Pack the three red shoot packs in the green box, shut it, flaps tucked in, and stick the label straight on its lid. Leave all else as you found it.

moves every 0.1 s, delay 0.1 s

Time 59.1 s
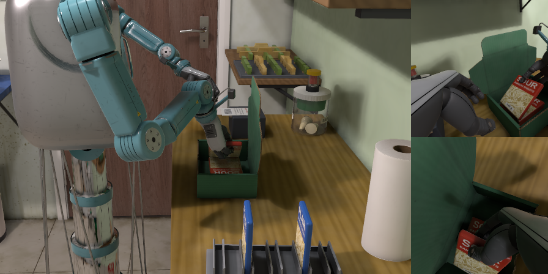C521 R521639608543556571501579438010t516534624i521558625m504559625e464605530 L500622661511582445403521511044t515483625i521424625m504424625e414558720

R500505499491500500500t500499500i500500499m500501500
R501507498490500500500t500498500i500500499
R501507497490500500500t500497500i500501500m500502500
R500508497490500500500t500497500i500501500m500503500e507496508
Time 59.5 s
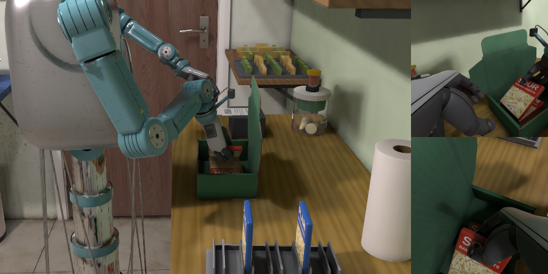C521 R521642607543563565501571430013t516532625i521561625m504560625e465605533 L500622661511582445403521511044t515483625i521424625m504424625e414558720

R500509497490500500500t499494500i500505500m500506500
R501509498490500500500t499490500i500512500m500511500
R500508498490500500500t499486500i500519499m500515500
R500508498490500499500t500485499i499523498m500516500
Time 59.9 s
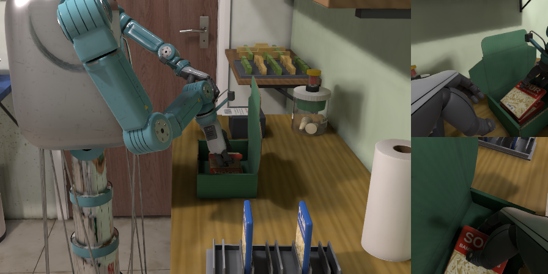C521 R521646605543573553501558419030t515524625i521570625m504569625e468603537 L500622661511582445403521511044t515483625i521424625m504424625e414557720

R500507498491500499500t500489500i499519498
R500506498490500500500t500494500i499512499
R500504499490500500500i500504500
R500503499491500500500i501493502
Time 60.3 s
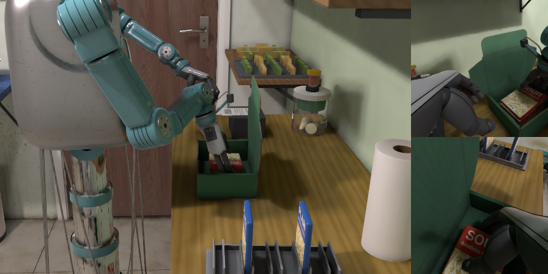C521 R521650604543580542502546411061t515511625i520592624m504582625e469602542 L500622661511582445403521511044t515483625i521424625m504424625e414557720

R500503498491500500500i501490502e507494509
R500502497491501500500
R500502496492501500500i500495500e509493507
R500502496492500500500i500498500e509494506
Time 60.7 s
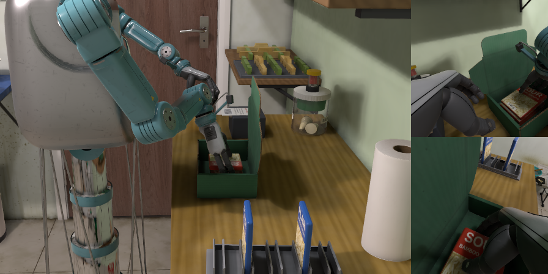C521 R521651603544584532501535406057t515511625i521584625m504582625e471600547 L500622661511582445403521511044t515483625i521424625m504424625e414557720

R500502496492500500500m501500500e508494505
R500501497494500500500e506495505
hold
R500500499499500500500
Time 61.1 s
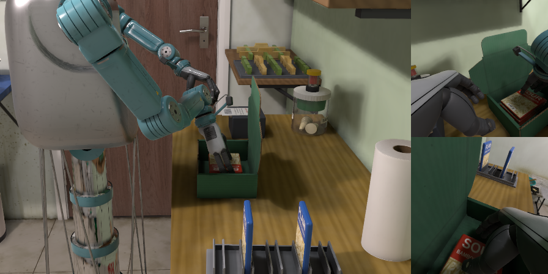C521 R521652601544587523501525403056t515511625i521582625m504583625e475597549 L500622661511582445403521511044t515483625i521424625m504424625e414557720

Rm499500500
hold
R500499501499499500500t500502500i500497500m500497500 Lt500502500i500498500m500498500
R498491502497496499500t500508500i500492500m500492500e506497499 L500501499t500505500i500495500m500495500
R496482504495492497500t500512500i500488500m500488500e511494497 L501502498i500495500
